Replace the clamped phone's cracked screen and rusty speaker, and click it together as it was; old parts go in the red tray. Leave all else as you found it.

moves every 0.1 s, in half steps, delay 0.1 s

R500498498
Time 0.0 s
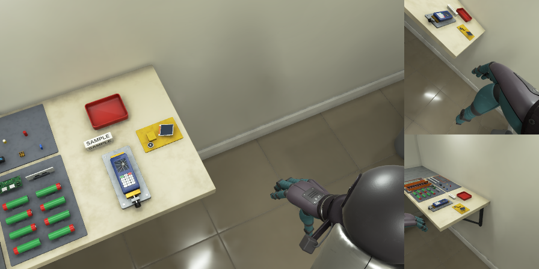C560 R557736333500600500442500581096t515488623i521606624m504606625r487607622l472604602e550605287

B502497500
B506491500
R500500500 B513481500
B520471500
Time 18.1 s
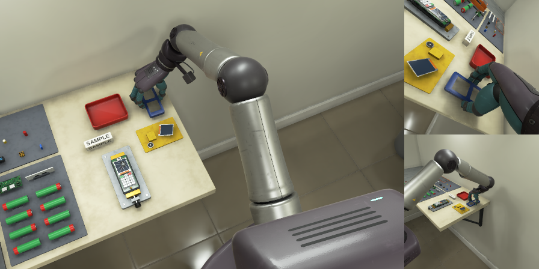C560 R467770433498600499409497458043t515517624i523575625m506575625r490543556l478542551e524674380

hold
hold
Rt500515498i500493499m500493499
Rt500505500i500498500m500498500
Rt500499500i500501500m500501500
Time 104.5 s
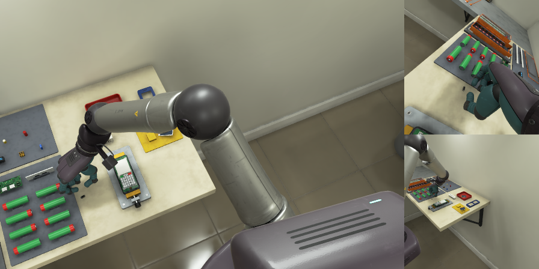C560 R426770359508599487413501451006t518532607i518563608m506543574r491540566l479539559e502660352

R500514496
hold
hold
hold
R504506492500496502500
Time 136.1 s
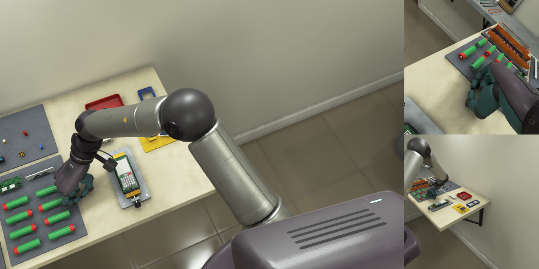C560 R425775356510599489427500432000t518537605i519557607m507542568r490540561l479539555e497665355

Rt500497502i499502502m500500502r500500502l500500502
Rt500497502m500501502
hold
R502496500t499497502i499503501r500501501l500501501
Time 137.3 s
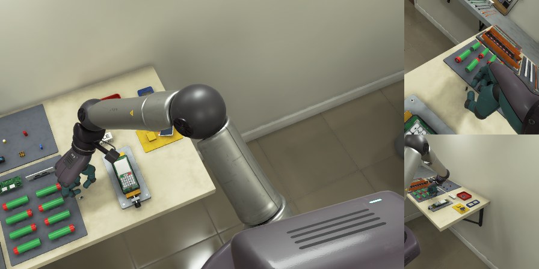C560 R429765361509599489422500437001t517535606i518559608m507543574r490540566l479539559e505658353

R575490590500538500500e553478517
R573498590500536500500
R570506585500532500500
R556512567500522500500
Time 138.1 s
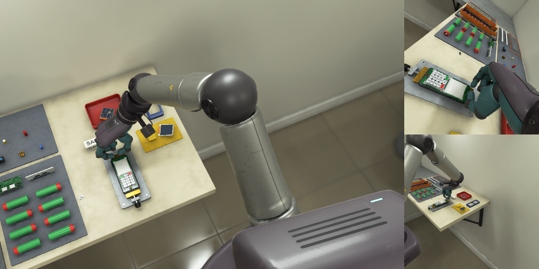C560 R448765384505599486407500463001t518535606i518559608m507543574r490540566l479539559e515656358

hold
hold
R504504492
R505510486
R505512486
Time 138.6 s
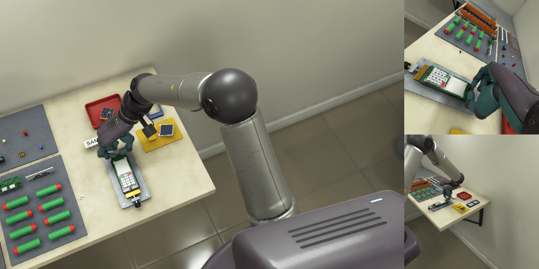C560 R448766383505599486407500463001t518535606i518559608m507543574r490540566l479539559e515656358

R504512492
R502512496
R502510498
hold
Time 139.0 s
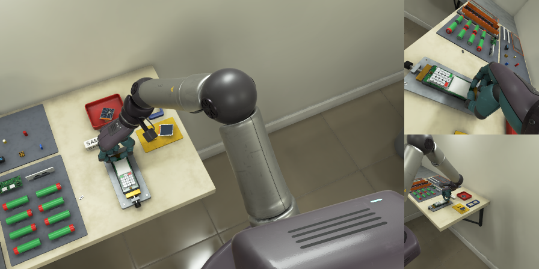C560 R448769382505599486407500463001t518535606i518559608m507543574r490540566l479539559e515656359

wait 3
Rt500496500i500504500
hold
Ri499505500
R502500500i499504500
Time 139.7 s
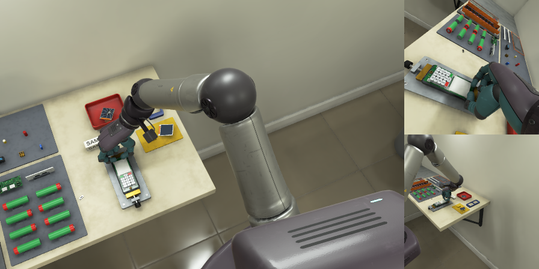C560 R448769382505599486407500463005t517532606i518562607m507543574r490540566l479539559e515656359

hold
R502494500
R502490500
R500484502t500503499i500497499m500500499
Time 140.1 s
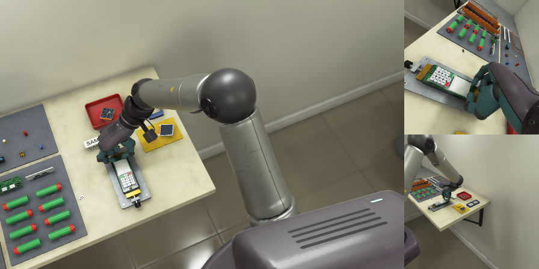C560 R448769382505599486407500463007t518531606i518565607m507543574r490540566l479539559e515656359

R500480504t501505498i501495498m500500497r500500497l501500497
R498484508t500499500i500498500m499500500r500500501l501500500
R499488510t500501500r500500501
Rt500497502m500500502l500500502
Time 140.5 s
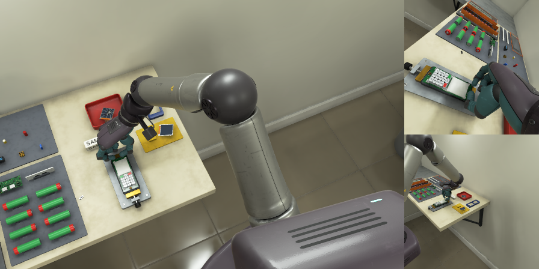C560 R448766383505599486407500463004t518534605i518562607m506543573r490540565l479539558e515656358

Rt500498501
R502498502
hold
hold
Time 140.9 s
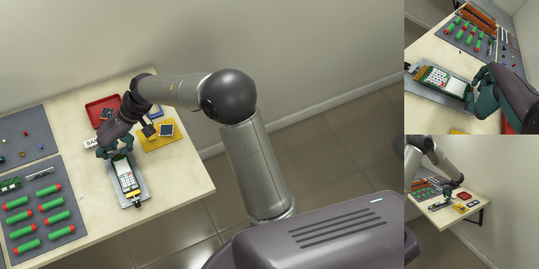C560 R448766384505599486407500463006t518531606i518563607m506543574r490540566l479539560e515656358

hold
R498488492500498500500
R489478483500494500500
R470472461500486500500e491494486
R451474442500476500500e481500485
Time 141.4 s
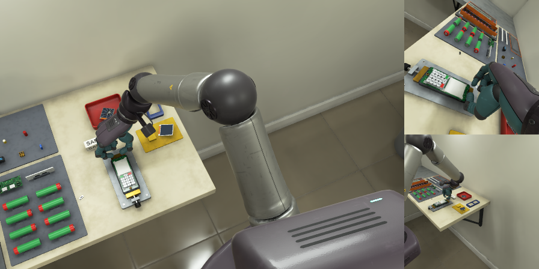C560 R446764383506599486408500461007t518531606i518563607m506543574r490540566l479539560e515655357

R438482425500468500500e467508486
R432490419500462500500e455518488
R432500417500460500500e447526491
R432510419500458500500e444534493
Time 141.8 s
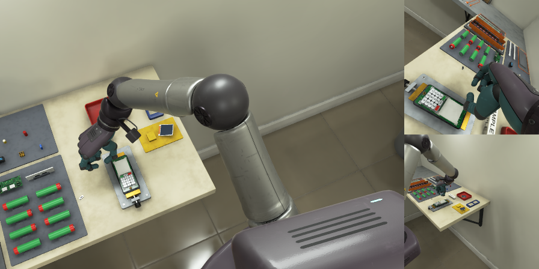C560 R436761371508599488417500445007t518531606i518563607m506543574r490540566l479539560e508657354

R438530425500462500500
R447548437500466500500
R466552456500476500500e442542493
R483546477500486502500e456532494
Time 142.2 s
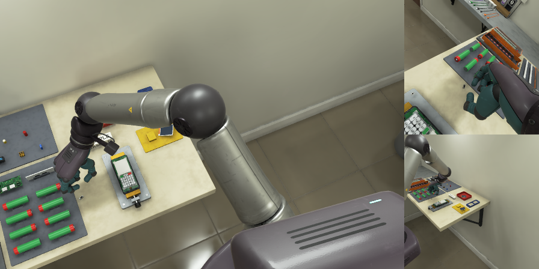C560 R425767359511599490431501428007t518531606i518563607m506543574r490540566l479539560e498664354

R495528490500494502500
hold
R502504500
hold
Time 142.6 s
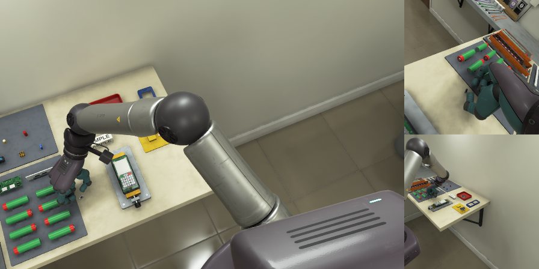C560 R424772357511599490434500425007t518531606i518563607m506543574r490540566l479539560e495666353

hold
hold
R508504496
R514510491500498500500
R514514491
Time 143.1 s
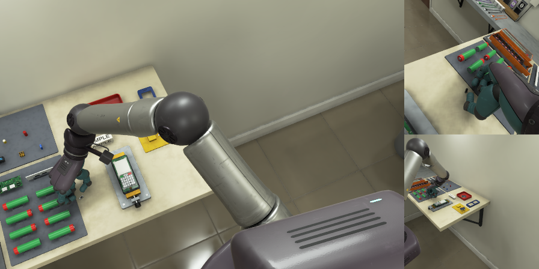C560 R424772356511599490434500425007t518531606i518563607m506543574r490540566l479539560e495666353

R510512495
R506510500
R504508502
R506506504
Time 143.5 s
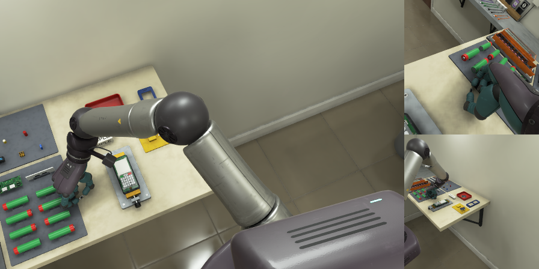C560 R425775356511599490435500424007t518531606i518563607m506543574r490540566l479539560e495667354

R508506506i500500501
R508506508
R510508507
R508508508
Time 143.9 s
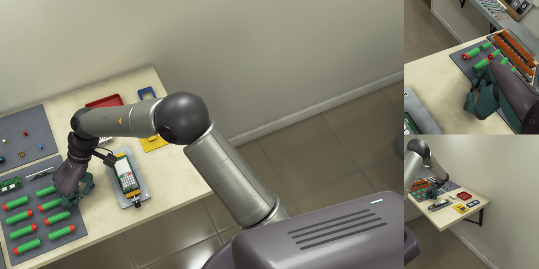C560 R425775356511599490435500424007t518531606i518564607m506543574r490540566l479539560e495667354

Ri500498502
hold
hold
R504504500i500497501
R500500496
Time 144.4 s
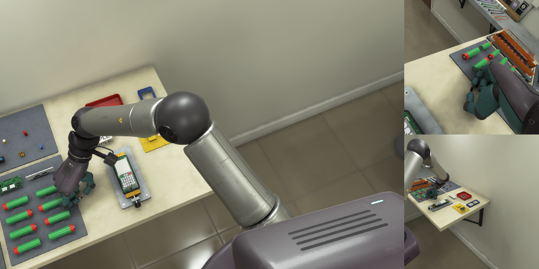C560 R425774356511599490435499424008t518531606i518564608m506543574r490540566l479539560e495667354

R500494496i500497501
R500490496
R500490498500490500500
R498490498500476500500i500500499
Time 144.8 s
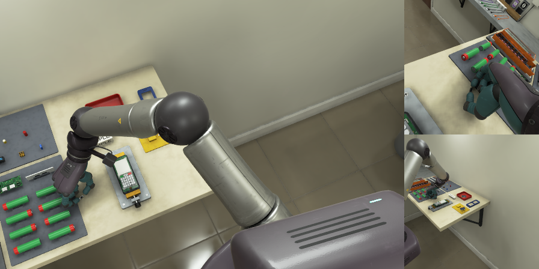C560 R425774356511599490436500423006t518531606i518561609m506543574r490540566l479539560e495667353

R498492498500452500500i500501499e463532490
R496492498500432500500e443544473
R496492498500418500500e428554456
R494492498500418500500e427558450
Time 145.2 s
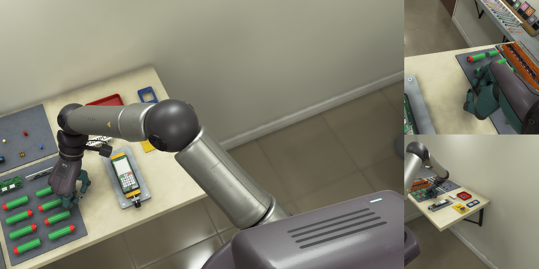C560 R424772356514599495465500406006t518531606i518562608m506543574r490540566l479539560e487673350

R496492498500430500500e440552453
R498494496500448500500e456542462
R500494498500470500500
hold
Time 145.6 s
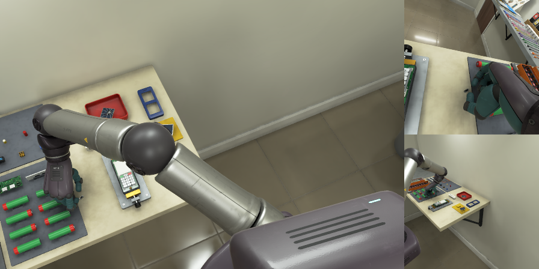C560 R423772356514599500499500400007t518531606i518562608m506543574r490540566l479539560e478680343

hold
hold
hold
R510508497
R518514497
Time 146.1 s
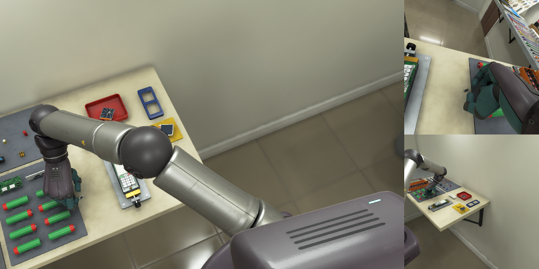C560 R423772356515599500501500400007t518531606i518562608m506543574r490540566l479539560e478680343

R516518497
R510514497
R504512500
R502508500
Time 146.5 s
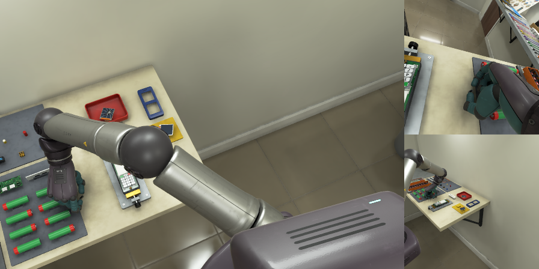C560 R425775355515599500501500400007t518531606i518562608m506543574r490540566l479539560e478680343

R502504502
R502502506
R502502508
R503500512
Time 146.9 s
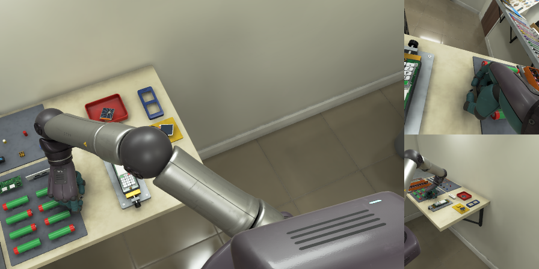C560 R425775356515599500501499400007t518531606i518564608m506543574r490540566l479539560e478681343

R503500516502502500500
R503500518
R503500520
R503500520
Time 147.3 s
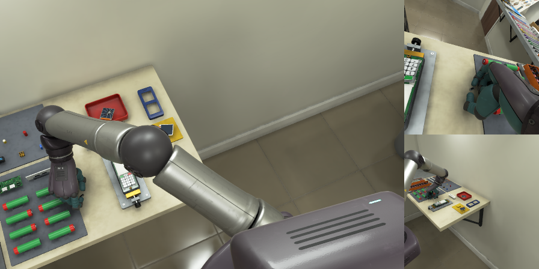C560 R425775359515599500500500400007t518531606i518563608m506543574r490540566l479539560e478682344

R503498522
R503498522
R503498522
R503500518
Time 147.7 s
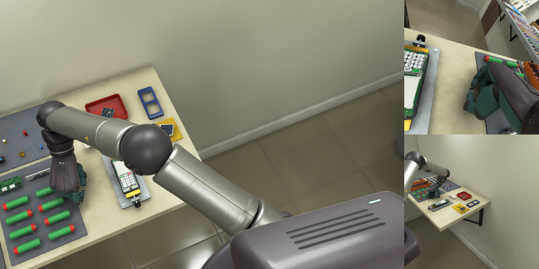C560 R425775362515599500500500400007t518531606i518563608m506543574r490540566l479539560e478684346

R503498512
hold
hold
hold
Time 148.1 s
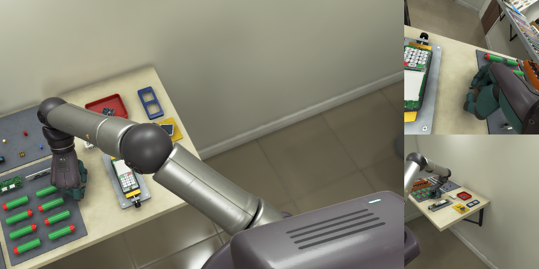C560 R425775364515599500500500400007t518531606i518563608m506543574r490540566l479539560e478684347

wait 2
R502494498
R502490496
R502486498
R502486498500508500500
R502490500500518500500
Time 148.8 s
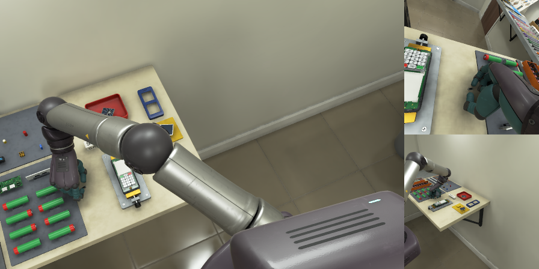C560 R425774364515599500500500400007t518531606i518563608m506543574r490540566l479539560e478683346

R502494502500536500500
R504494502500554500500
R502494502500566500500
R502494502500574500500
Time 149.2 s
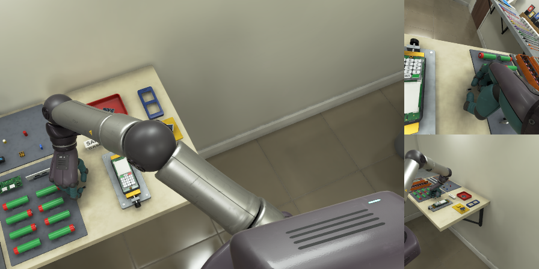C560 R425773364515599497477500403007t518531606i518563608m506543574r490540566l479539560e481678346

R502494504500576502500
R502494504500576502500
R504494504500574502500e533448488
R504494502500570500500
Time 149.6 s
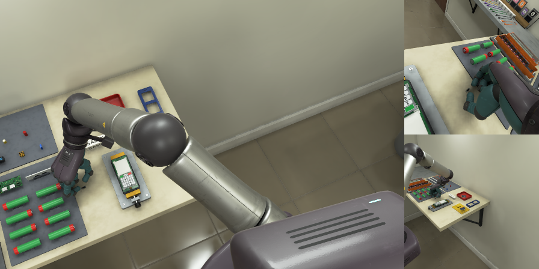C560 R425772364512599491438500422007t518531606i518563608m506543574r490540566l479539560e487669344

R504494502500556500500
R502494500500540500500
hold
hold
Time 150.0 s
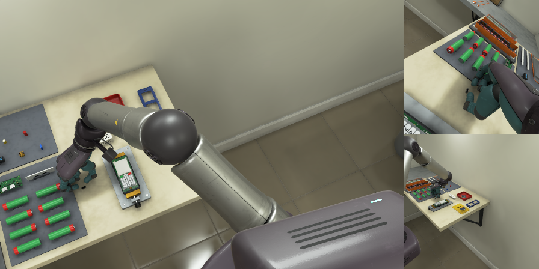C560 R425772364509599487416500445007t518531606i518563608m506543574r490540566l479539560e490664342

hold
hold
R506506494500502502500
R507512490
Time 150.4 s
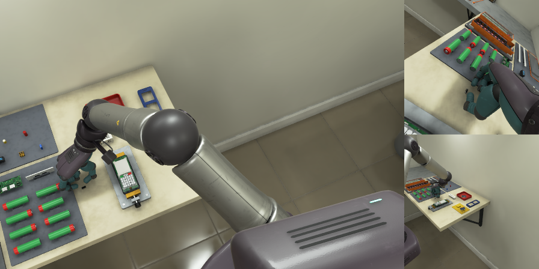C560 R425772364508599487415500447007t518531606i518563608m506543574r490540566l479539560e490664342

R507516490
R506514496
R504512498
R504508500
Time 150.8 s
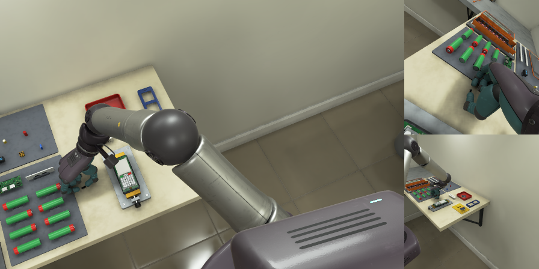C560 R425775363507599487415500448007t518531606i518563608m506543574r490540566l479539560e490664342

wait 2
R502500500
R502502500t500504500i500496500
Rt500502499i500498499m500500499r500500499l500500499
R502502500502502500500t500503499i500497499m500500497r500500497l501500497
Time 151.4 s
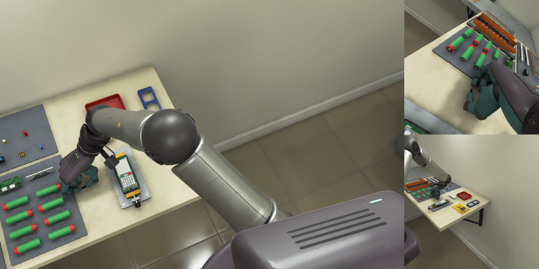C560 R425775363507599487415499448005t518533606i518562608m506543574r490540566l479539560e489665342

Rt500502499
Rm500500497r500500497
Ri500498499m500500497r500500497l500500498
Rm500500497l500500498
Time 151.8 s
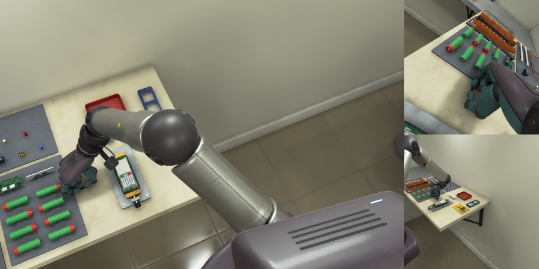C560 R425775363507599488414500448002t518535605i518561607m507543571r490540563l479539557e489664342

Rm500500497r500501498l500501498
Ri500498500m500501498r500501498
Rm500501498l500501499
Rt500501500r500501499l500501499
Ri500497500r500501499
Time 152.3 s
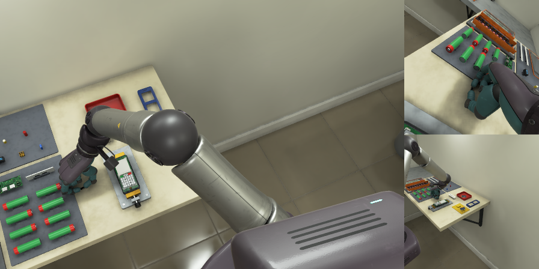C560 R425775363507599488414500448002t518536605i518560607m507544566r490541560l478540554e489664342

Rr500501499
hold
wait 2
R504500502
R504498500
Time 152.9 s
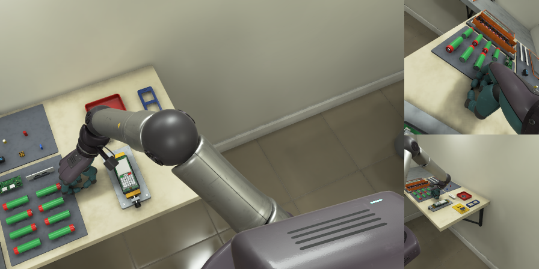C560 R425775363507599488414500448001t518536606i518560608m507544566r490541559l478541554e490664342

R506498502
Rt500502499
hold
R506500502i501497498
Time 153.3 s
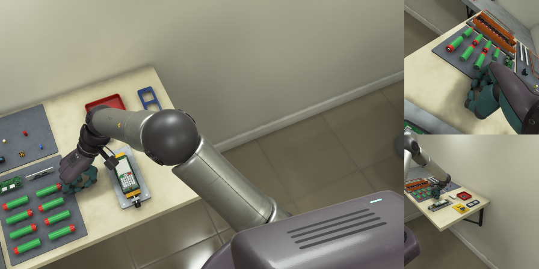C560 R425775363507599488414500448001t518536606i518560608m507544566r490541559l478541554e490664342

hold
hold
Ri500497499
Rt500501500i500498500m500500501
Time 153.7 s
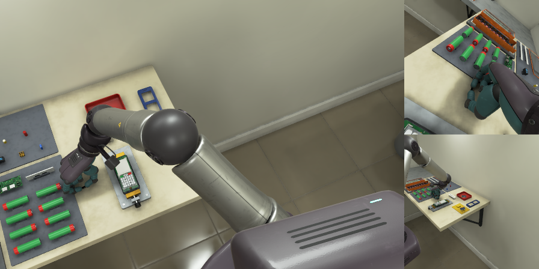C560 R426775363507599488414500448001t518535606i519559607m507544566r490541559l478541554e490664342

Rr500500501
Ri500498499l501499501
Rt500502499m500500501
hold
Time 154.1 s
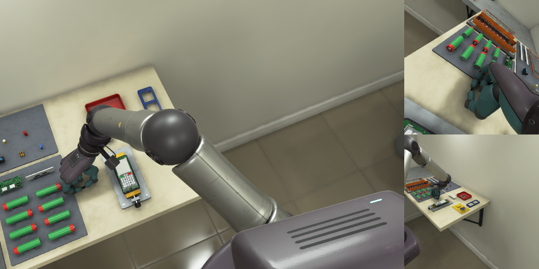C560 R426775363507599488414500448001t518535606i518559607m507544567r490541560l479540554e490664342

R502498500
R502496500
R502492500
R502488500
R502482498
R504474498
